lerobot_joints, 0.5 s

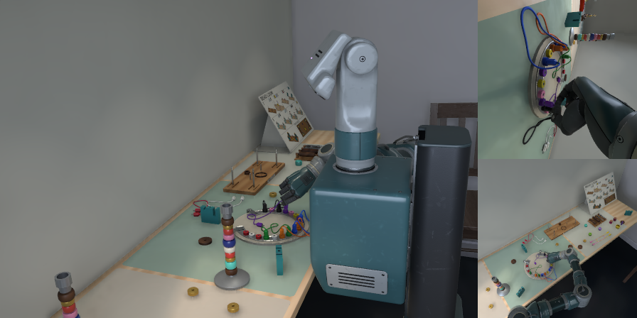R joints 115 114 -124 80 142 -66 -152, 358 -571 47, 75 -8 -66, 10 99 -1, 0, tips 18 39 106, 20 49 107, 7 45 63, -10 43 56, -22 42 51. Torso joints 624. Base. Camera -61 842 699, 35 -88 -32, -93 -35 -6
{"j1.pos": 115.0, "j2.pos": 114.1, "j3.pos": -124.0, "j4.pos": 80.0, "j5.pos": 141.8, "j6.pos": -65.9, "j7.pos": -152.2, "grip.pos": 0, "thumb_x.pos": 17.5, "thumb_y.pos": 39.4, "thumb_z.pos": 105.8, "index_x.pos": 19.7, "index_y.pos": 49.3, "index_z.pos": 106.8, "middle_x.pos": 6.7, "middle_y.pos": 45.3, "middle_z.pos": 62.6, "ring_x.pos": -10.1, "ring_y.pos": 43.2, "ring_z.pos": 55.9, "little_x.pos": -21.9, "little_y.pos": 41.7, "little_z.pos": 50.8, "t1.pos": 623.5, "forward.pos": 0.0, "left.pos": 0.0, "turn_left.pos": 0.0}

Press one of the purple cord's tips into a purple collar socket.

{"j1.pos": 113.3, "j2.pos": 115.2, "j3.pos": -119.4, "j4.pos": 82.4, "j5.pos": 140.2, "j6.pos": -66.8, "j7.pos": -149.0, "grip.pos": 0, "thumb_x.pos": 18.2, "thumb_y.pos": 41.7, "thumb_z.pos": 105.7, "index_x.pos": 20.4, "index_y.pos": 45.3, "index_z.pos": 105.7, "middle_x.pos": 6.8, "middle_y.pos": 45.5, "middle_z.pos": 62.5, "ring_x.pos": -10.0, "ring_y.pos": 43.2, "ring_z.pos": 56.0, "little_x.pos": -22.0, "little_y.pos": 42.0, "little_z.pos": 51.2, "t1.pos": 623.6, "forward.pos": 0.0, "left.pos": 0.0, "turn_left.pos": 0.0}
